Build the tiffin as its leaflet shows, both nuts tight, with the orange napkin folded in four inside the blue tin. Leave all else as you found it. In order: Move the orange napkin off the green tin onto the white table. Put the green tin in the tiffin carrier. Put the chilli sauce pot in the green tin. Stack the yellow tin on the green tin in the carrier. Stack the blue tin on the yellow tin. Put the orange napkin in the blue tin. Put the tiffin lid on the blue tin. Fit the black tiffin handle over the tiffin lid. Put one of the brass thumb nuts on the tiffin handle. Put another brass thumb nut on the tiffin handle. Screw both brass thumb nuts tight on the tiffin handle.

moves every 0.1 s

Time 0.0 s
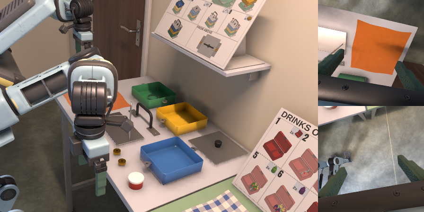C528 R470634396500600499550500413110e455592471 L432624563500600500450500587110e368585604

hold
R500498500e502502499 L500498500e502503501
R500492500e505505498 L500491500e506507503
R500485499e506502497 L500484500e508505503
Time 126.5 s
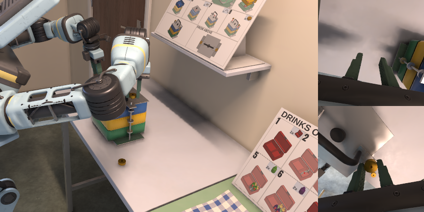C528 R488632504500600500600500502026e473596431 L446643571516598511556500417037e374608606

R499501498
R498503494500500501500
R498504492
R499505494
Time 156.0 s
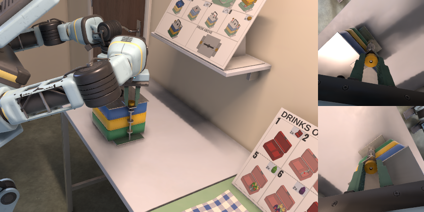C528 R487639501500600500401500486025e469585426 L462638543501600500534500594025e396602580

R500499501500496500508 L499500500501496500508
R500499501500477500500 L499500501500477500500
R500500500500457500500 L500500501500457500500
R500501499500448500500e502506498 L501500500500448500500
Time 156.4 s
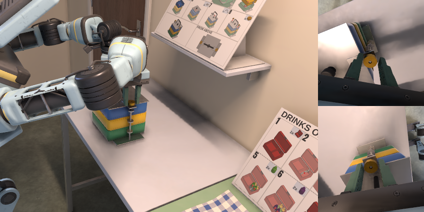C528 R487639501500600500416500446033e470587427 L461638543500600500492500600033e396602580

R500501499500446500500 L500500499500446500500e498494500
R500500500500445499500 L500500500500445499500
R500500501500445499500 L500499500500445499500
R500500500499446500500e502506501 L500500500500446500500
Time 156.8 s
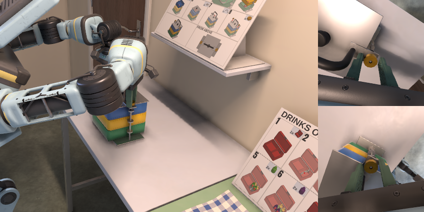C528 R487639501501600500482500402033e471590426 L461638543500600500422500562033e396600580

R500500500499446500500 L500500500500446500500
R500500500500446500500 L500500500500446499500
R500500500500446500500e502506500 L500500500500446499500
R500500500500446499500 L500500500500446499500
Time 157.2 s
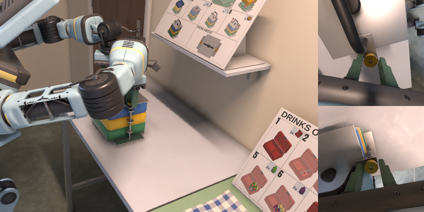C528 R487639501500600500559500419033e472592426 L461638543500600501401500486033e395599580

R500500500500446499500e501503500 L500500500500446499500
R500501499499446499500 L500500500499446499500
R500500500499446499500 L500500500499446500500
R500500500500446500500e501503501 L500500500500446500500
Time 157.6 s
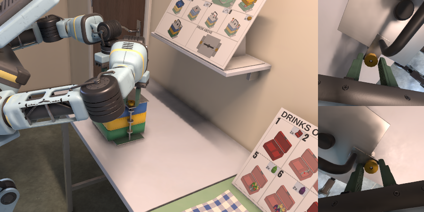C528 R487639501501600500599499488033e473595426 L461638543500600500442500419033e395598580

R500500500500446500500 L500500500500445500500
R500500500500446499500 L500500500500446499500
R500500500499445499500 L500500500500446499500
R500500500499445499500e501504501 L500500500500446500500
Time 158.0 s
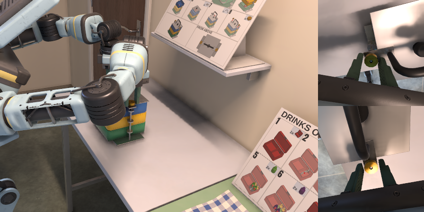C528 R487639501501600500577500564033e473597427 L461638543501600500520500402033e395596580

R500500500500446500500 L500500500500445500500
R500500500500447500500e501504501 L500500500500446500500
R500500500500446499500 L500500500500446499500
R500500500500446499500e501502501 L500500500500446499500e498492499
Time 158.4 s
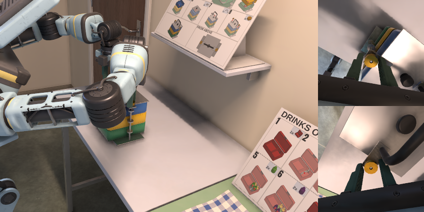C528 R487639501500600501507499600033e474599427 L461638543501600500585500447033e394595580

R500500500499446499500 L500499500500446500500
R500500500499446499500 L500500500500446500500
R500501500500446500500e501504501 L500500500500446499500
R500500500500446500500 L500500500500446499500
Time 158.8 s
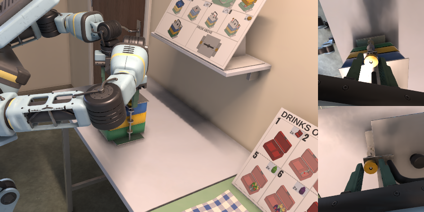C528 R487639501500600500432500573033e474600427 L461638543501600501597499525033e394591579

R500499500500449500467 L500500500499449500467
R500501500500468500500e500501500 L500501500499469500500
R500502500500492500500 L500500500500493500500
R500502500500520500500 L500500500500520500500
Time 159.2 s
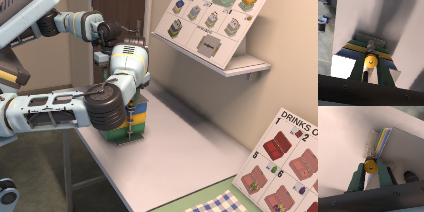C528 R487639501500600500412500547025e474601427 L461638543500600500584500555026e393590579

R500502500500542500500 L500500500500541500500
R500502500500551500500e499496498 L500500500500550501500
R500502500500553501500 L500500500500552501500
R500502500500553501500 L500500500500551501500
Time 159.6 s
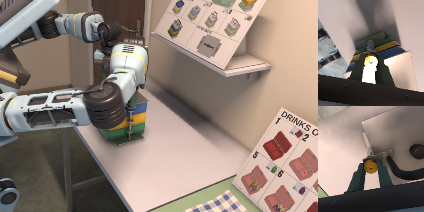C528 R487639501501600500467500594025e474600427 L462638543500600500599500484025e394593580

R500502500501552501500e499495498 L500500500500551501500
R500502500501552501500 L499500500500551501500
R500501500500553501500 L499500500501552501500
R500501500500552501500 L499500500501552501500
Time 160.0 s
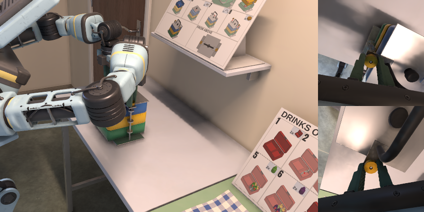C528 R487639501500600500543500590025e474598427 L462638543501600500559500419025e394595580

R500501500500552500500e499496499 L499500500500551501500
R500501500501552500500 L499500500500551501500
R500501500501551500500e498493497 L499500500501551501500
R500501500501552501500 L499500500501552501500
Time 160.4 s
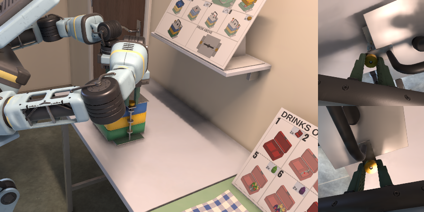C528 R487639501501600500594499535025e473596427 L462638543501600500486500401025e395597580

R500501500500552501500 L499500500501552501500
R500501500500551501500e499496500 L499500500501552501500
R500501500500551501500 L499500501501551501500
R500501500501552501500 L499500501501551501500
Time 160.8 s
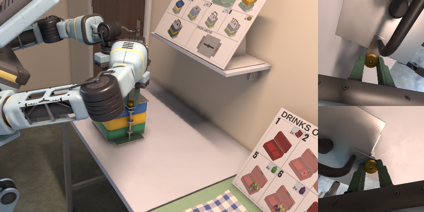C528 R487639501501600500591499459025e473594427 L462638543501600500421500439025e395599580

R500501500501551501500e498494498 L499500501501551501500
R500501500500551501500 L499500501501552501500
R500501500500552501500 L499500501501552501500
R500501500501552500500e498494498 L499500501501551501500
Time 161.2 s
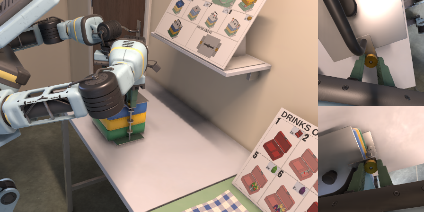C528 R487639501500600500536500407025e472592426 L462638543501600500401501512025e396600580

R500501500501552500500 L500500501500551501500
R500501500501551501500 L500500501500551501500
R500501500501551501500e498494499 L500500501501552501500
R500501500501552501500 L500500501501552501500
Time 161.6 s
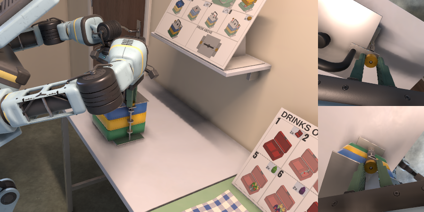C528 R487639501500600500461500408025e471589426 L461638543501600500438500578025e396601580

R500501500501548500500 L500500501501548501500
R500501500500530500500 L500500501501530501500
R500501500500511500500
L500500501500502500500
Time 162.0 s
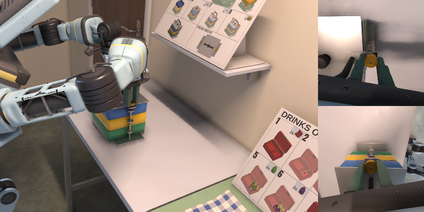C528 R487639501500600500430500429025e471588426 L461638543500600500469500595025e396602580

hold
hold
R500501500500514500500e498495499 L500500500500514500500
R500501500500526500500 L500500500501526500500
